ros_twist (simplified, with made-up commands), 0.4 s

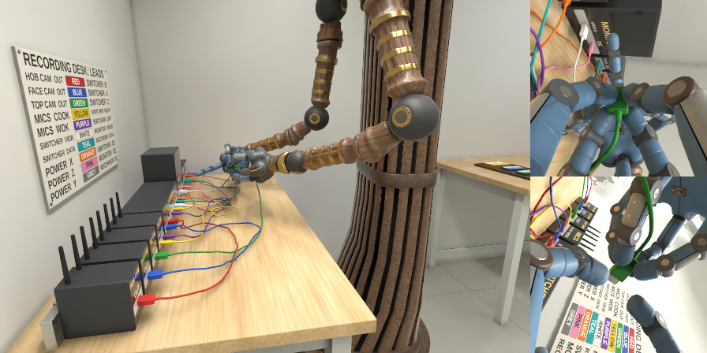R 506 -54 162, 2 100 2, 21 -2 98, 33, tips 0 -26 163, 144 0 159, 0 26 163, -143 0 160. L 487 -15 169, 84 -52 -16, 47 56 69, 20, tips 0 19 179, 17 2 178, 0 -21 179, -20 0 179. Base. Camera 334 1179 436, 3 -97 -25, -100 -2 -3

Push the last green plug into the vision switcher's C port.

right_twist: {linear: {x: -0.047, y: -0.094, z: 0.000}, angular: {x: -0.46, y: 0.17, z: -0.15}}
right_gripper: {position: 0.033}
right_thumb: {thumb_x: 0.000, thumb_y: 0.000, thumb_z: 0.000}
right_index: {index_x: 0.002, index_y: 0.000, index_z: -0.003}
right_middle: {middle_x: 0.000, middle_y: 0.000, middle_z: 0.000}
right_ring: {ring_x: -0.001, ring_y: 0.000, ring_z: 0.000}
left_twist: {linear: {x: 0.024, y: 0.050, z: -0.022}, angular: {x: 0.37, y: -0.04, z: 0.04}}
left_gripper: {position: 0.005}
left_thumb: {thumb_x: 0.000, thumb_y: 0.000, thumb_z: 0.000}
left_index: {index_x: 0.000, index_y: 0.000, index_z: 0.000}
left_middle: {middle_x: 0.000, middle_y: 0.000, middle_z: 0.000}
left_ring: {ring_x: 0.000, ring_y: 0.000, ring_z: 0.000}
cmd_vel: {linear: {x: 0.000, y: 0.000}, angular: {z: 0.000}}
